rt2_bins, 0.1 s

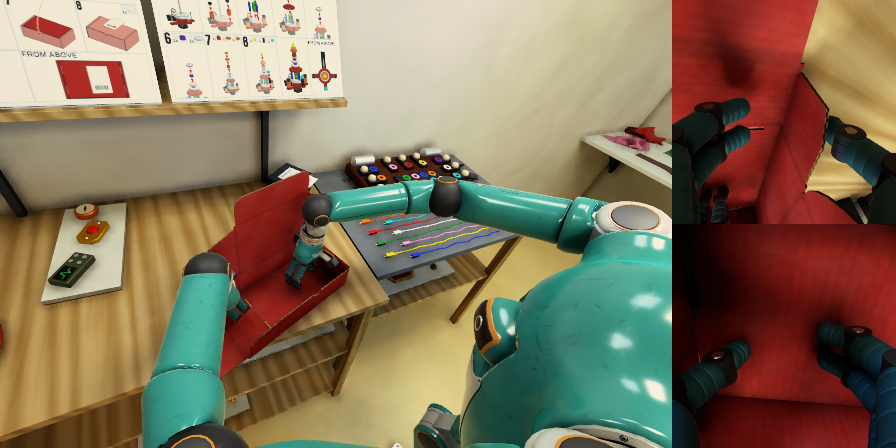R 571 -7 20, 6 2 -100, -11 99 1, 48, tips 0 -34 145, 12 31 146, -12 33 147. L 628 195 53, 30 -27 -91, 95 12 28, 50, tips 0 35 146, 12 -33 147, -12 -33 147. Base. Camera 237 421 701, 39 -64 -66, -76 -63 15

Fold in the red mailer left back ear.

0 128 128 128 128 128 128 151 128 128 128 128 128 128 128 128 128 118 126 128 128 136 128 153 128 128 128 128 128 128 128 128 128 128 128 128
